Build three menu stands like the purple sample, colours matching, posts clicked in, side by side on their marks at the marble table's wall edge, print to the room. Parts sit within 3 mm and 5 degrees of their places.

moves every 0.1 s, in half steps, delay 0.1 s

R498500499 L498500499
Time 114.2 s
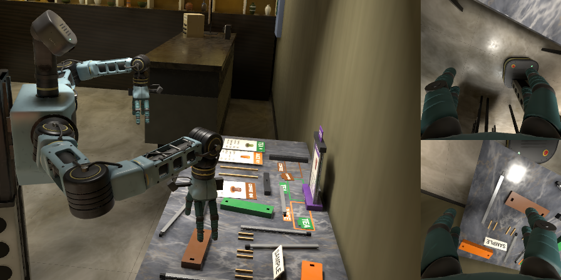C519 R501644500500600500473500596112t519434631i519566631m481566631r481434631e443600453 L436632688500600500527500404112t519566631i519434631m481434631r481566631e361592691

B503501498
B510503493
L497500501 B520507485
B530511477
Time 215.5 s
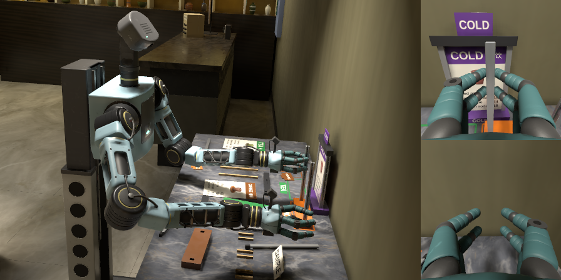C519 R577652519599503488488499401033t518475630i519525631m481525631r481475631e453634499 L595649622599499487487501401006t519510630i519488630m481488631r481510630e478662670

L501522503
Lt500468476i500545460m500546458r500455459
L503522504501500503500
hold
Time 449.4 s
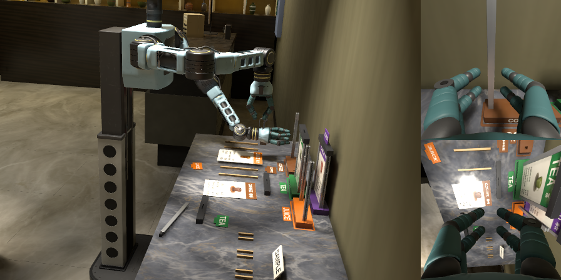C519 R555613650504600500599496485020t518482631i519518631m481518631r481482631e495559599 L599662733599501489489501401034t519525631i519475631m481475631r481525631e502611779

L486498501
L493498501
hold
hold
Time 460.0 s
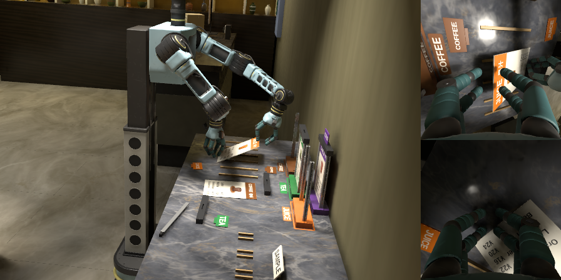C519 R517688737501600500578499563014t518485631i519515631m481512630r481485631e513610665 L570664723466594504407466511029t519523631i519477631m481477631r481523631e543588777

L487518502
R501506498m500516504 L480516503
Rm500516505 L475516504
Rm500517505 L468516505
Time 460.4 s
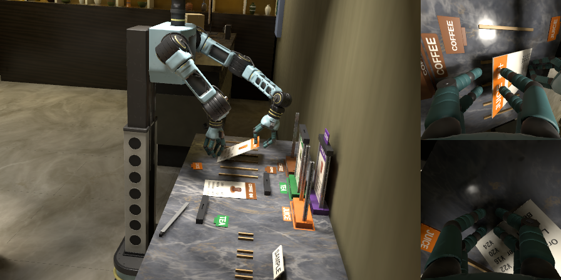C519 R517688737501600500578499563014t518485631i519515631m481512630r481485631e513610665 L568667724467594503406466511029t519523631i519477631m481477631r481523631e542589779

Rm500517505 L468516505
Rm500518504 L475512504
L485506503
Rm500519504
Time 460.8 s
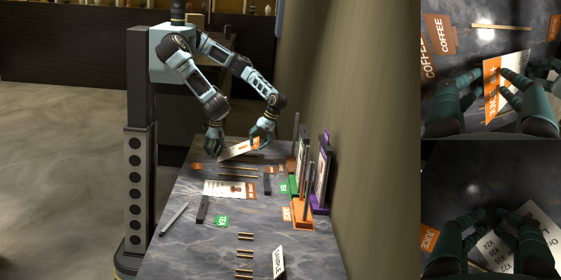C519 R516688737501600500578499563014t518485631i519515631m481513630r481485631e513610665 L564669724467594503406467511029t519523631i519477631m481477631r481523631e542591782

Lt500495500i500505500m500504500r500495500
Rm500520505
Lt500495500i500505500m500504500r500495500
Rm500520505 Lt500495500i500505500m500504500r500495500
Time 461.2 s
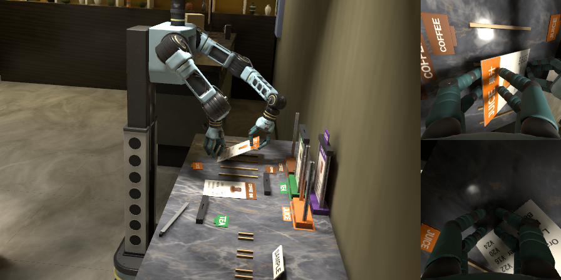C519 R516688737501600500578499563014t518485631i519515631m481513630r481485631e513610665 L564669724467594503406466511020t519518631i519482631m481481631r481519631e542591782

Rm500521505 Lt500495500i500505500m500504500r500495500
Lt500495500i500505500m500504500r500495500
Lt500495500i500505500m500504500r500495500
Rm500522504 Lt500495500i500501500m500504500r500495500
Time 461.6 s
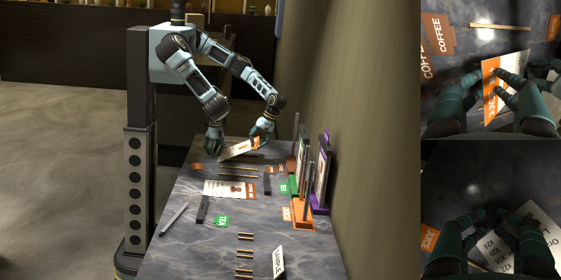C519 R516688737501600500578499563014t518485631i519515631m481513631r481485631e513610665 L564669724466594503406466511010t519512631i519486631m481485631r481513631e542591782

Li500499500m500504500r500495500
Lt500498499i500503499m500501500r500499499
Rm500523504 Lt500495497i500511496m500507497r500493497
Lt500491496i500517493m500513494r500488494
Lt500489495i500518492m500516493r500484493
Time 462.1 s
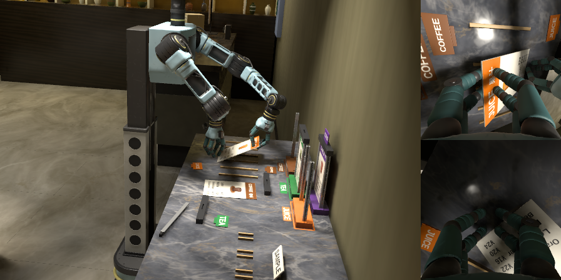C519 R516688737501600500578500563014t518485631i519515631m481514631r481485631e513610665 L564669724466594503407466511006t519510631i519488631m481488630r481511631e542591782

Lm500514494
Li500515493
Rm500523504
Rm500523505
hold
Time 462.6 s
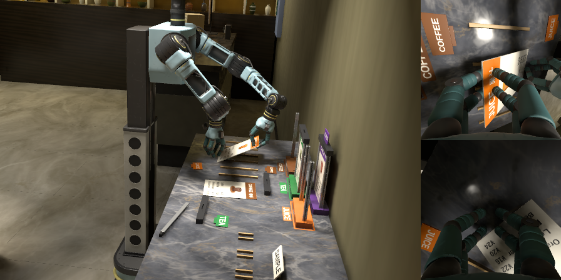C519 R516688737501600500578499562014t518485631i519515631m481514631r481485631e513610665 L563669724465594504407465511004t519510630i519489630m481489630r481510630e542591782

Rm500524505
R504504500
R504494500
R503480504m500524504 L500500500
R495464513 L495486502500500488500
R481454526 L487468502498500478500
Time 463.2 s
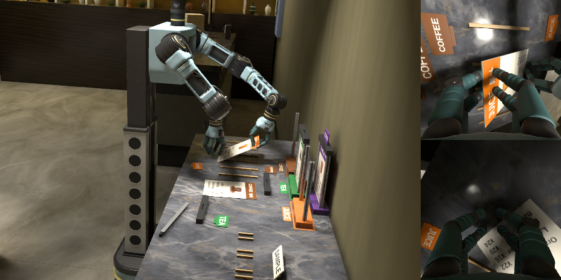C519 R517685737501600500578500563014t518485631i519515631m481528635r481485631e513609664 L563669724466594504407466511004t519510630i519489630m481489630r481510630e542591782

R470446536m500506500 L480452503496500470500
R464444539m500486497 L475444504496500466500
R473458531m500480496 L473442503496500466500
L473442503496500466500
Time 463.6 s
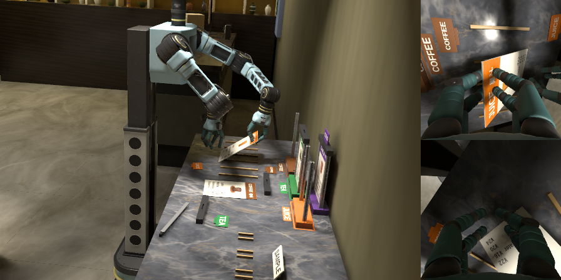C519 R512677743500600500578500563014t518485631i519515631m481525633r481485631e515609668 L561661725481598502403481511004t519509630i519490630m481489630r481510630e545587792

Rm500490498 L476442502496500466500
L478442502497500469500
L483434502498500476500
L487428502
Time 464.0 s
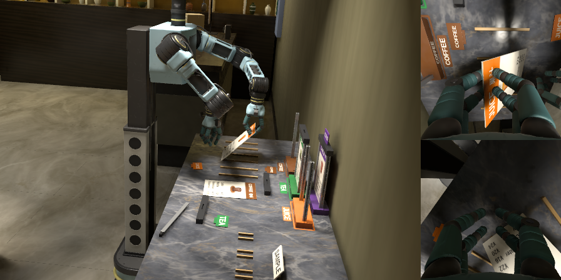C519 R512676744500600500578500563014t518485631i519515631m481516631r481485631e515609669 L558652725497600500401497512003t519509630i519490630m481490630r481509630e546582799

L490422501
L493418501
L493418501
L494422499t500493497i500510496m500509496
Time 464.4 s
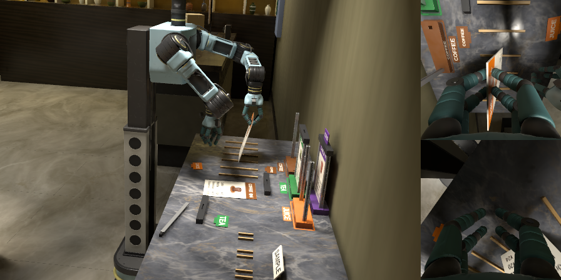C519 R512676744500600500578500563014t518485631i519515631m481515631r481485631e515609669 L557640725500600500401500512000t519507630i519493629m481493628r481507630e547577801

L496442500
L496466500
Lm500507497r500488493
hold
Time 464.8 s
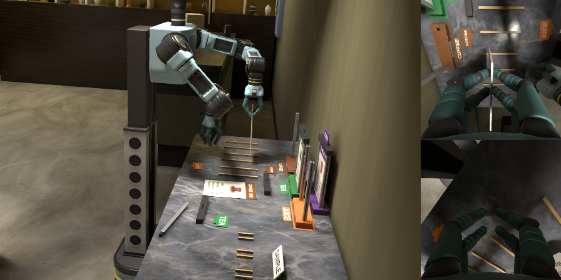C519 R512676744500600500578500563014t518485631i519515631m481515631r481485631e515609669 L556633725500600500401500512000t519507630i519493629m481493628r481507630e548574801

hold
hold
B500498500
B501493500
